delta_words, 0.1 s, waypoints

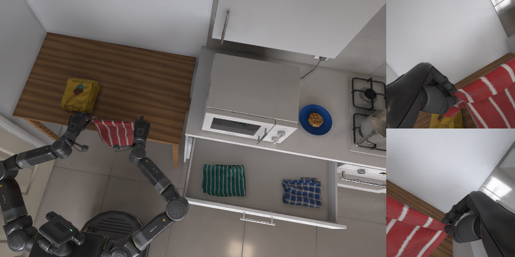R -209 1368 515, -5 81 58, 12 -57 81, 0, tips 12 38 124, 24 49 125, 5 55 126, -10 43 56, -22 42 51. L -471 1367 527, 22 82 53, -14 57 -81, 0, tips 15 -39 124, 21 -52 126, 3 -52 126, -13 -47 122, -28 -49 109. Base. Camera 2441, 5 94 34, 100 -5 0

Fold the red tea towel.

R right 23 down 8 away 22 tipaway 3t508538480i495483491m500481489r500500500l501499501 L right 23 down 8 away 39 tipaway 3 tipright 1t506463480i499522489m502511493r500500500l500500500 B500500500
